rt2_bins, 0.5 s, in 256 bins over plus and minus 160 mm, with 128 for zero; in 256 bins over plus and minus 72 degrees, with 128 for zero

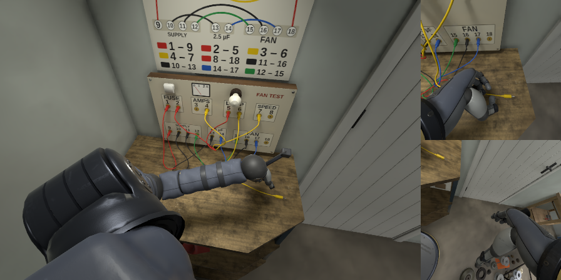R 361 -193 160, -14 -6 -99, 98 10 -14, 96, tips 15 -12 123, 21 106 124, 4 106 125, -13 107 122, -28 104 102. L 519 203 109, 27 -48 -83, -53 -80 29, 7, tips 18 -31 107, 18 -63 108, 6 -43 74, -10 -40 66, -21 -39 59. Base. Head 49 46. Camera 103 61 728, 46 53 -72, 76 -65 0

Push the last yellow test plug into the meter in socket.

0 128 128 128 128 128 128 0 128 128 128 128 128 128 128 128 128 128 128 128 128 128 128 138 107 78 151 115 96 238 128 128 128 128 128 128 128 128 128 128 128 128 128 128 128 128 128 128 128 128
